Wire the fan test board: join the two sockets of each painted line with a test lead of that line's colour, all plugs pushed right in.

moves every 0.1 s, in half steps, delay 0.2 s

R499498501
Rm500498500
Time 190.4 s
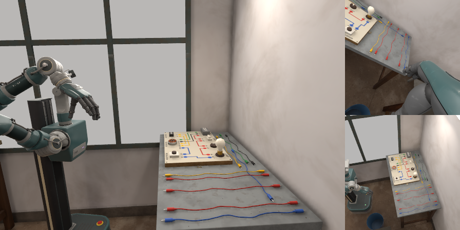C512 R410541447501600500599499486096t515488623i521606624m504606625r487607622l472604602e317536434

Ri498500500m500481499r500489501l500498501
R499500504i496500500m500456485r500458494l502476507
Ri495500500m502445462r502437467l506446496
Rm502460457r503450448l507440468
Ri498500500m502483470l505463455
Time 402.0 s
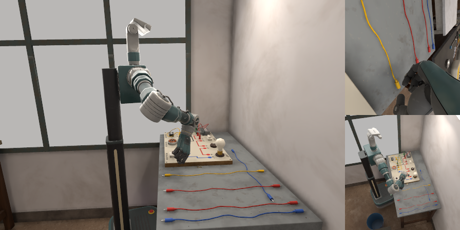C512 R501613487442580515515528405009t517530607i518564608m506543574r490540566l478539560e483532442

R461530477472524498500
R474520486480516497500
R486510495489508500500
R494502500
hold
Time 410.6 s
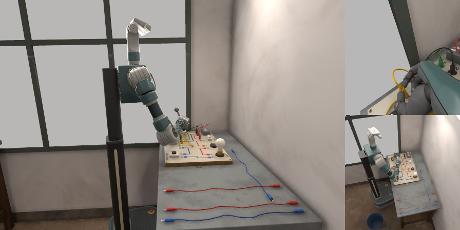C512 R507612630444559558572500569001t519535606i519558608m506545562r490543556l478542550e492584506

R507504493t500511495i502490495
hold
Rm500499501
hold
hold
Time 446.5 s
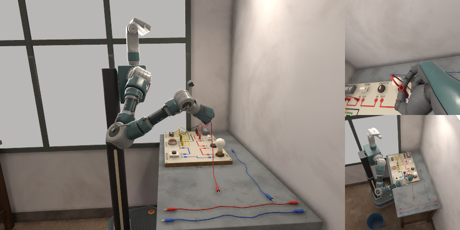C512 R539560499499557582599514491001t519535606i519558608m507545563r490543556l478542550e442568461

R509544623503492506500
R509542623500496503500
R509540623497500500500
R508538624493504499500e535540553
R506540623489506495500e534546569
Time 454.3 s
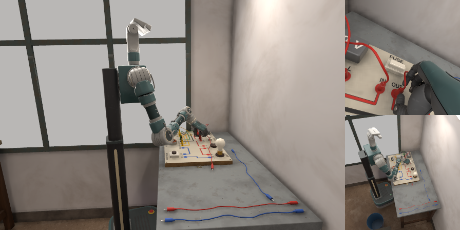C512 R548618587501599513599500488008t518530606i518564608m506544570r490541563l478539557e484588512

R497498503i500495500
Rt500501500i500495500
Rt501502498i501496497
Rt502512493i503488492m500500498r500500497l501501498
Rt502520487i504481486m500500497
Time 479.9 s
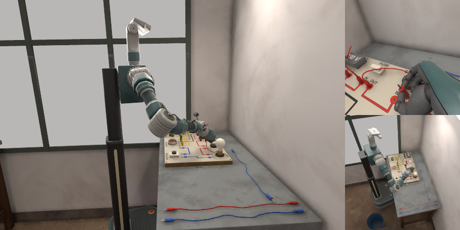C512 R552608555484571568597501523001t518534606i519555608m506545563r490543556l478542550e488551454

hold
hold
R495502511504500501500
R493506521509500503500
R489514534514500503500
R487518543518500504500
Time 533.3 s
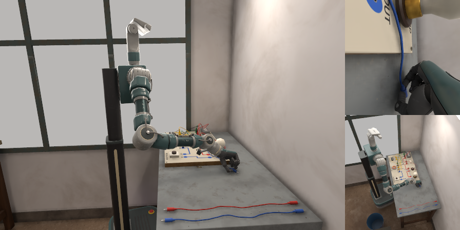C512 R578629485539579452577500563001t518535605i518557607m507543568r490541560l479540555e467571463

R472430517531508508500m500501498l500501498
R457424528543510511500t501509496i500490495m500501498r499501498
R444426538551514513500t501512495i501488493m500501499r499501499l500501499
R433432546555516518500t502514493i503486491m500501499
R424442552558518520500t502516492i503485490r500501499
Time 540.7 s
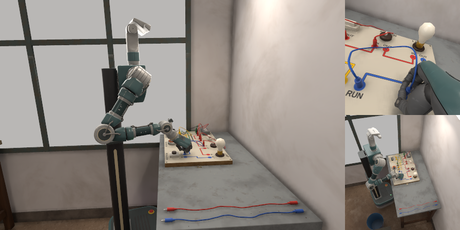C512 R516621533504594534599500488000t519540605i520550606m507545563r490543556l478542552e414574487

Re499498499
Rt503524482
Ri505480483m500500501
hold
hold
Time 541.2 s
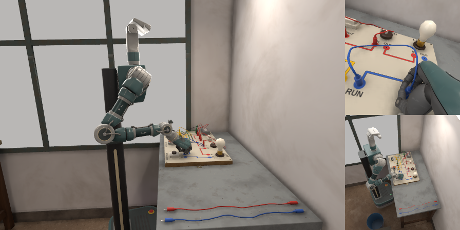C512 R516623533504594534599500488000t519540606i520549607m506546561r490543556l478542551e414573486

hold
R500502500t502521485i504483486m500500502l501500501
R500498503497500500500t500509494i501496495m500499504r500499502
R500490500487500502500t499494500i499510500m500497507r500499505l501497505
R500480494477500503500t498489501i498515501m500498508r500498508l500498505e513510501
R500472492472500503500t497488501i498514501m500499507e524510490
R498474490472500503500t498492501i499509500m500500504r500499504l500500502e524510493
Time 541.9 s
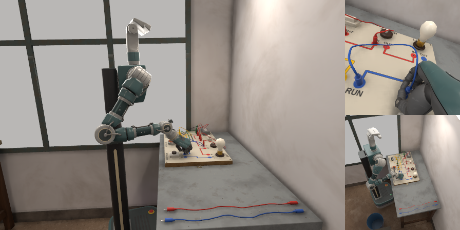C512 R516622533503596529599500488000t520538606i519555607m506544566r490542560l479540554e414574488

R499484496482500502500t500498500i500502500m500500505l500500502e514510503
Ri500499500m500500503r500500502e506504503
Rl500500502
R500500503l501499502
Rt500503500i500498500
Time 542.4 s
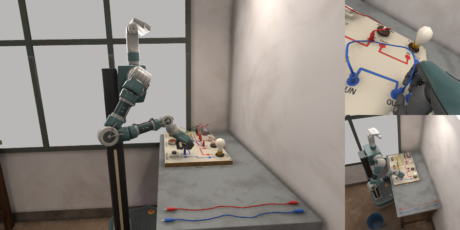C512 R516617530502599513599500488010t518529607i518565608m506543574r490540566l478540558e418576487

R500500503t500504500i501495500
R500500506t500504500
Rt500503500i501495500
Ri500495500
Rt500502500i500495500
Rt500502500i500495500
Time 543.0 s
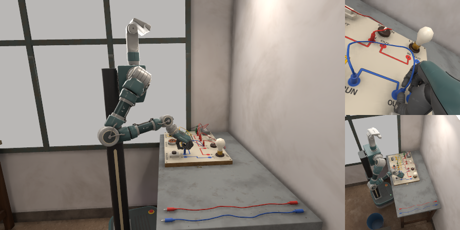C512 R516617531502599513599500488003t518533607i519560608m506543574r490540566l479539560e418577488

Rt500503498i501495498r500500499
Rt501514491i503486491m500500497r500500497l500501498
Rt503523485i505479484l501500497
Rt503525483i505477482m500500497r500500497l501500497
Rm500500497r500500497l501500497
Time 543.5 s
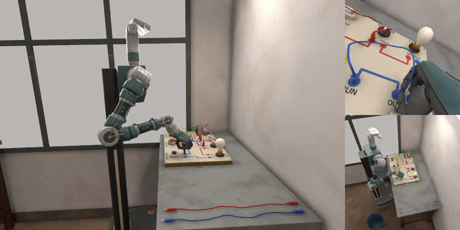C512 R516617531502599513599500488001t518534607i519557608m506543573r490541565l479539559e418577488

Rt502526482m500500497
Rm500500497r500500497l500500498
R500504500i506476481m500500497l500500498
R499508501500502500500m500500497r499500497l500500498
R499512501
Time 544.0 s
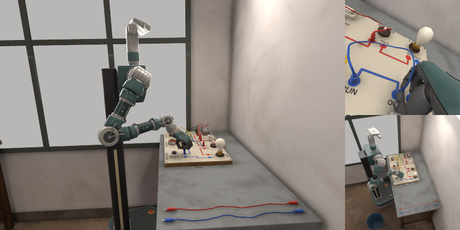C512 R516617531502599514599500488001t520534607i519556609m507543568r491540561l479539555e418577488

R499516501t502526481i506476481m500500497r500501498l500501498
R497518500
R497520500
R497522500m500502499r499501499l500501499
R497520500
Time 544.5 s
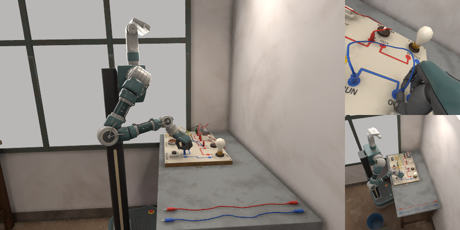C512 R516618531503599514599499487001t520535607i518557608m507544564r490541558l479540552e417576488

R497518500
Rr500501499l500501500
hold
hold
R499508501t500523484i505478484m500499501
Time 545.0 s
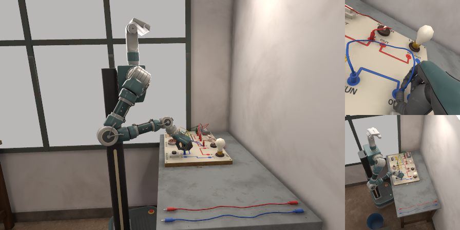C512 R516619531503599514599499487001t521535607i518557608m507545563r490542556l478542551e417576488

R500500503t498513492i502489492m500499505r500498502l500499501
R500498503t497500498i500503498m500498508r500498507l500499504
R499498501t496495500i499508499m500499506r500498509l501498505
R499492496t497493501i499509500
R497488492t498494501i499506501m500500502r500501503
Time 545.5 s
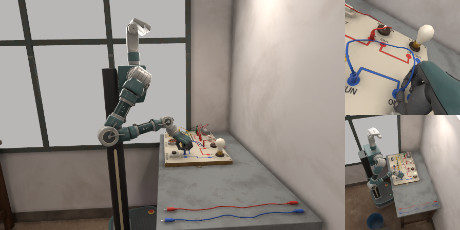C512 R516619531502599514599500487001t519535606i518558607m507543569r490540561l478541554e418577488

R498478484t500498499i500501500m500500504r500500501l500500502
R502466475497502503500r500500501
R515456462493504507500l500500502
R528452449489510511500t500501500
R537454430483516517500l500500501e583522472
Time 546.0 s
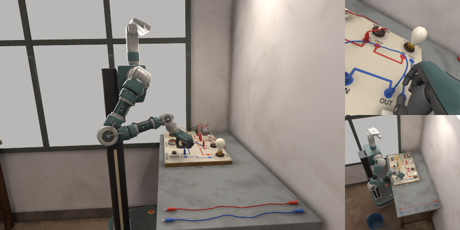C512 R516613526501599512599501486010t517529606i518565607m507543574r490540566l478540558e418575485

R543460413479522522500e599522470
R538468398476526524500l501500501e597514469
R529478386475528526500e583504469
R517486382475530526500e563492467
R507492378473532524500
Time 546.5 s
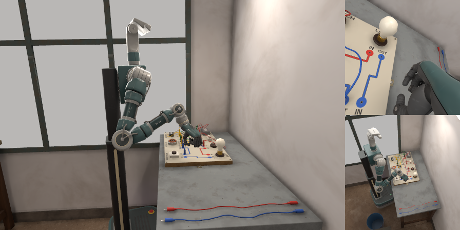C512 R525603503484599498593514468009t517530606i518565607m507543574r490540566l479540559e438580478

R495498376475534523500l500499500
R487504376473536522500
R480510377475536520500
R474514377476538519500
R467520379475540517500e498478470
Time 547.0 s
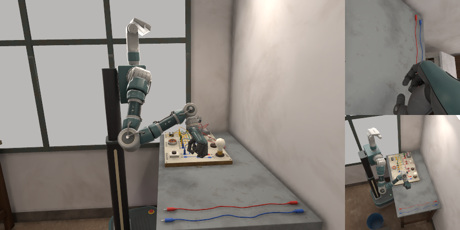C512 R524601470461591485575522437009t517530606i518565607m507543574r490540566l479539559e449577470

R461524382475540517500
R454530386476540516500
R447538390478542514500
R439546396476542513500
R435550406479542513500
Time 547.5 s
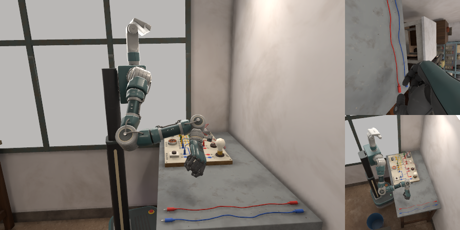C512 R514607438442580486543516411009t517530606i518565607m507543574r490540566l479539559e449572464

R435552423480538512500
R442548439483532509500e503500500
R456538460489524506500e503498500
R470526476492516503500
R484514490
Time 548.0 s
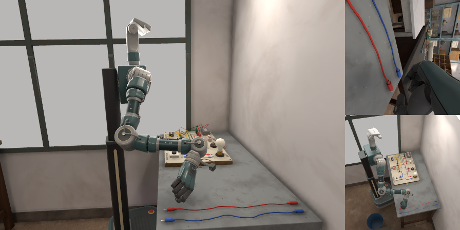C512 R498619417431572496510503401009t517530606i518565607m507543574r490540566l479539559e448572464

hold
hold
hold
R500508503
R500518503499498501500
R501526501
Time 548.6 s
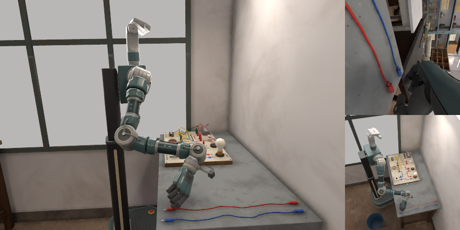C512 R495621415430572497505501400009t517530606i518565607m507543574r490540566l479539559e448572464

R501528501499496499500
R500526503
R500522503
R501516501
R501512501
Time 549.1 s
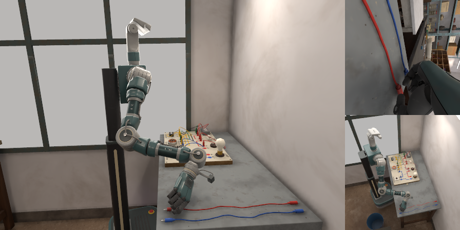C512 R495627415430572495507500400009t517530606i518565607m507543574r490540566l479539559e449573466

hold
Ri500500501
R499506501t501499501
hold
Rt501502501i500498501
Rt501505501i501496501
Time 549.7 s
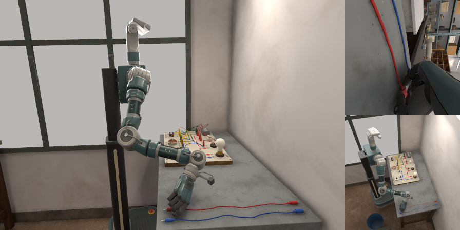C512 R495629415431572495507499400009t517530606i518564607m507543574r490540566l479539559e450574466

R499504501t501505500
Ri501495500
Ri501495500
Rt500501500i500495500
Rt500502500
Ri501495500
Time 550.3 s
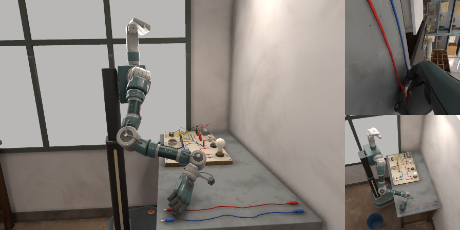C512 R496629414431572495507499400003t517534606i518561608m507543574r490540566l479539559e450574466

Rt500498500i501494500
R497506509t501501499i501496498r500500499
Rt501505497i501493496m500500497r500500497l500501498
Rt501509495i502491495l501500497
Rm500500497r500500497l501501497
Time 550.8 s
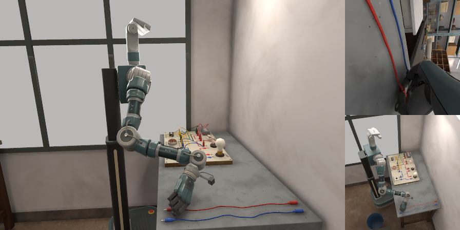C512 R496629414431572495507499400002t517534607i518559609m507543574r490540566l479539559e450574466

Rt501509496m500500497r500500497l501501498
R499500504t502515492i503486492m500500497r500500497l500500498
R499494504t503519488i504481488m500500497r500500497l500500498
R497478506500500497500m500500497r500500497l500500498
R497462506496500493500t503518489i504483490m500500497r500501497l500501498
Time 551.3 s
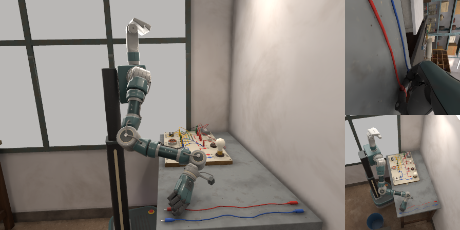C512 R496629415431572495507499400000t517536606i518559607m507543569r490540562l479540556e450574466

R500448508491500483500t501514492i502487493m500500497r500501497l500501498
R504440513484502473500t501510495i502491496m500500497l500501498
R509434520475502459500t500509495i500491495m500501498r500501498l500501498
R509434525471502450500t501510494i498490494e441504524
R512434531469502442500t502513492i501488492m500501499r499502499e440506531
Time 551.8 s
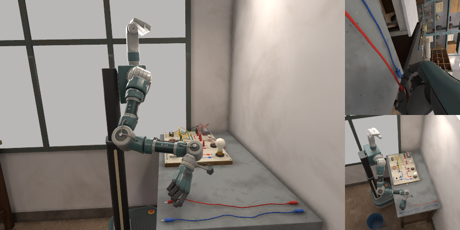C512 R496621416437577492507495400000t518536606i522558608m507544565r490541557l478541552e444573467

R515434534469504440500t503516491i503486491
R519434538469506440500t503518489i504484489
R522436541469508440500t503520488i504482488r500501500
R526438545469508440500t503521487i504481487e477518550
R530440552471508438500t503521486e485520550
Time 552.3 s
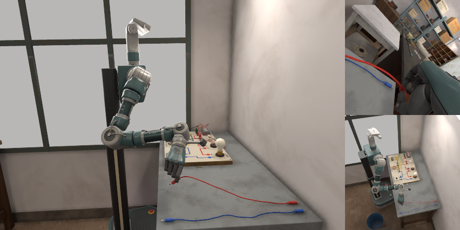C512 R502603423484593467493466406001t517535606i518558608m507545563r490542556l478542551e429575476

R535442559471510438500e498526554
R538442567474510438500e509524545
R546444578475508440500e519516521
R549450587476506441500e530520521
R552454595479502447500e540526536
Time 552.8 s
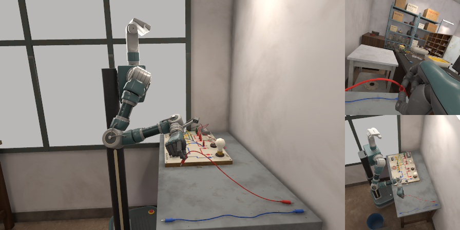C512 R512586436530577444463455419001t517536606i519558608m507545563r490543556l478542551e426581489

R552458604482498452500e545530546
R550462612487494462500e546526545
R546468617490490470500e545522543
R540474620494484480500e536516543
R534478623496480487500e529514542
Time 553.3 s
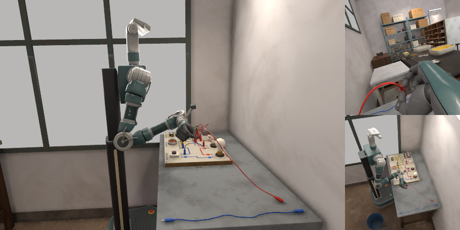C512 R527573462558546433444463426001t517536606i519558608m507545563r490543556l478542551e436588499

R527482624497474492500e518510539
R520484626500470494500e508506535
R513488624501464499500e499502530
R510494624503460503500e490500521
R509504623506452506500e486498512
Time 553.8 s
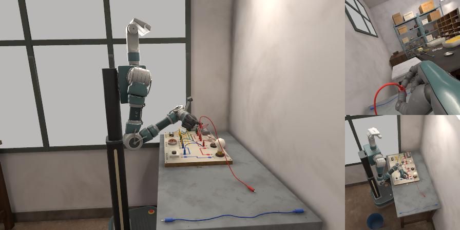C512 R536567495575536445454468417001t517536606i519558608m507545563r490543556l478542551e443591510

R509510620507446510500e501500482
R513524607509442517500e511500457
R520538592509440522500e529496436
R525554575508440530500e531492427
R529564556506440537500e519490437
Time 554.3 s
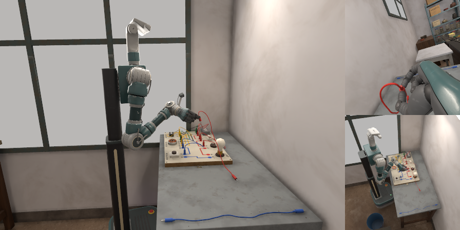C512 R539568527589543482494472404001t517536606i519558608m507545563r490543556l478542551e444591510

R530572541505440541500e508488443
R527574529506442540500e513484435
R521572512509450534500e514476422
R515568496510458527500e509466414
R508566483510470515500e493462418
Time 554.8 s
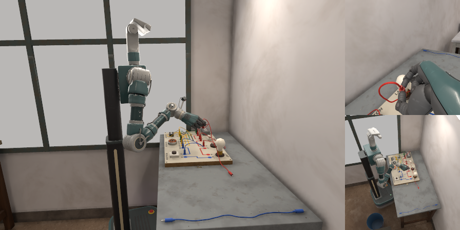C512 R546585543569567528549486414001t517536606i519558608m507545563r490543556l478542551e449589495

R502566475510480507500e481466431
R498560479508490500500e475476457
R498550487t504519488i503483488
R499536496501500499500t504516490i503485490
R500522500t504512493i502489493m500501499r500501499l500501499
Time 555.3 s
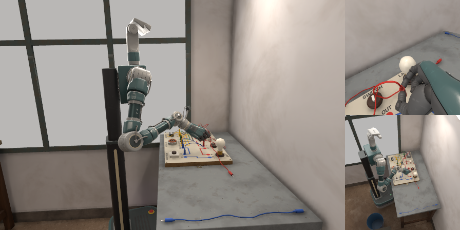C512 R548601540551571548569500427001t517536606i519558608m507545563r490543556l478542551e447581478

R500510500t503510495i502491495
R500504500500500500500t501510495
Rm500500501l500500501
hold
hold
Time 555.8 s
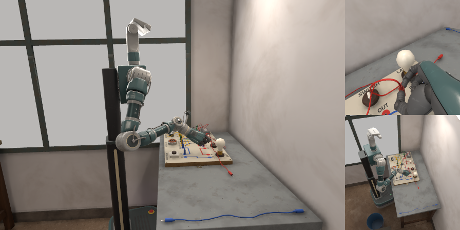C512 R548608539552570550569500428001t519535606i519558608m507546562r490544555l478543550e445581478

hold
hold
R497498500
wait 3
R500502514
R503506525
R506510540499502501500
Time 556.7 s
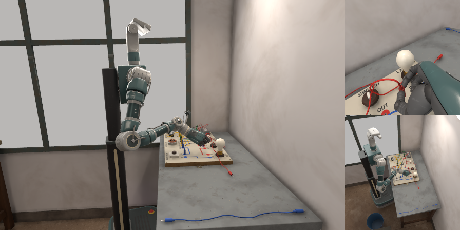C512 R548608538552570550569500428001t519535606i519558608m507546563r490544555l477543551e445581477

R511512549t499510495i501490495r500499501
R512514554497500500500e523522545
R511516549496500501500e523518539
R506520534
R503524520
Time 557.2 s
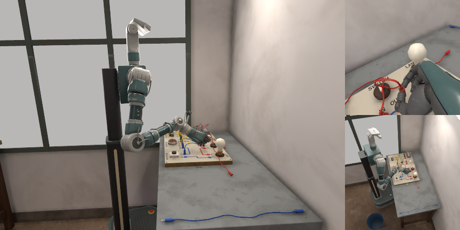C512 R551611550551571548569500427001t518535607i518558608m507546563r490543556l478542551e448586487

R496526507
R492522503
R483514500
R476506502
R473500502
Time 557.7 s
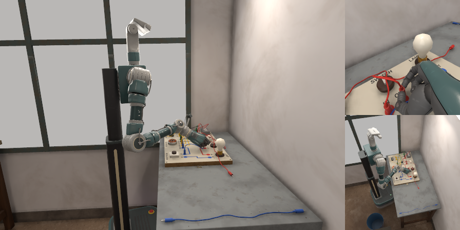C512 R551617553551571548568500427001t518535607i518558608m507546563r490543556l478542551e449588492

R472500500
R475500500e483494492
R479498502e489496492
R496496501e500498497
R513496501e513502501
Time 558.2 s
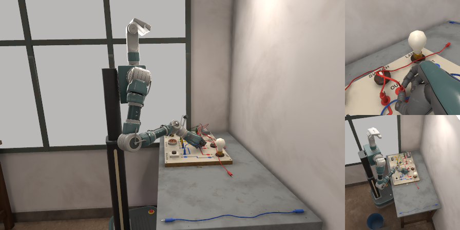C512 R544617553551571548569500427001t518535607i518558608m507546563r490543556l478542551e443587491

R525496502e524504504
R528498502e527506504
R525496502e523504502
R517498500
R508498500
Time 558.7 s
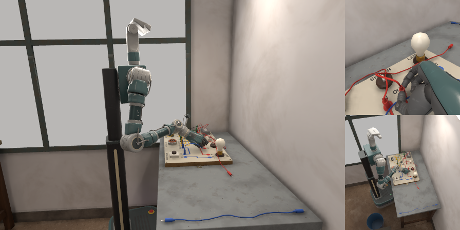C512 R549617553551571548568500427001t518535607i518558608m507546563r490543556l478542551e447587491

hold
hold
hold
R496496504500502500500
R494496506
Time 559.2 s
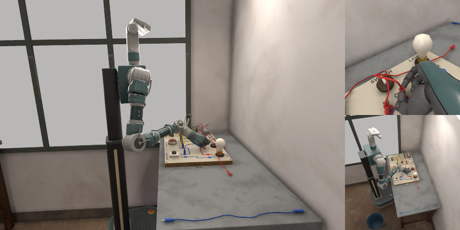C512 R551617553551571548568500427001t518535607i518558608m507546563r490543556l478542551e449588492

R494500506
R499504501i502491495
R501506501
R503506500t501509495
R500506500
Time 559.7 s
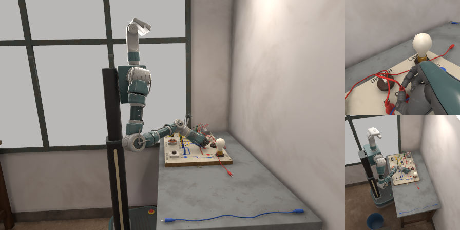C512 R550617554551571547568500427001t518535607i519558608m507546563r490543556l478542551e448588493

R499504501
hold
hold
R497500503489498511500
R497502503479498524500
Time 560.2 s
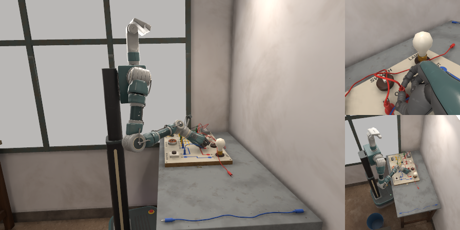C512 R551618554551572547568500427001t518535606i519558608m507546563r490543556l478542551e448588493

R497500503475500529500
R496500504474500530500e547508526
R496500504472500529500
R497500503474498527500
R497500503483498517500t501510495i501490494
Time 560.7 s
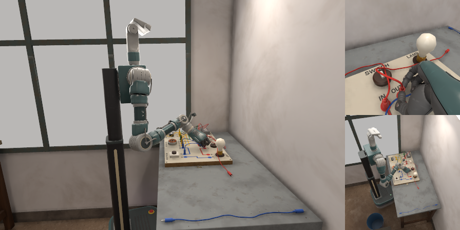C512 R550619553534588532568500427001t518535606i519558608m507546563r490543556l478542551e456590498

Rt501512494i502488493
Rt501510495i502490494r500500499
Rt501512494i502488493
Rt502515492i502485491l501499500
R496504501500502500500t503520487i505480486
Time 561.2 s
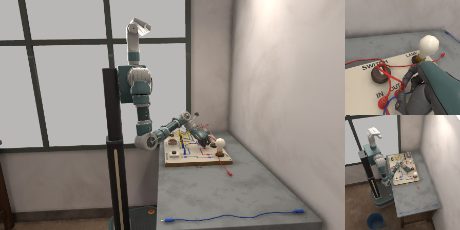C512 R550619553525594523569500427001t518536606i520558608m507546563r490543556l478542551e463591502

R494508500t503523485i505478484
R494512500t503524483i506477482
R494514500
R494514500
R496512501
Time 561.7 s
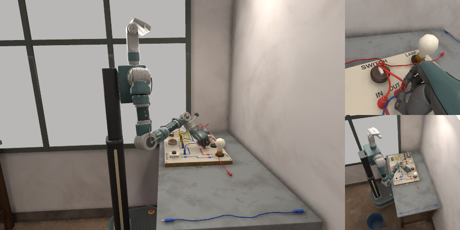C512 R549620553525594523568500427001t519536606i518558608m507546563r490543555l478542551e462591502

hold
hold
R497504503t501520487i504480487
R497500503t501508496i502492496
Rt500499500i499500500
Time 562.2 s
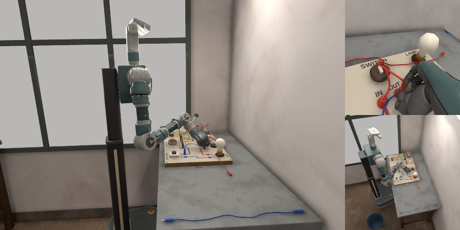C512 R549620552525594523568500427001t518536606i518558608m507546563r490543555l478542551e462591502

R499498501497500503500i499501500
R501488504486500517500t500498500i499502500
R506478506474500530500t500497501i500502500
R504480507479500524500t500495501i499505500m500500501r500500501l500500501e556498535
R500492503490500510500i500504499m500499505r500498504l500499504
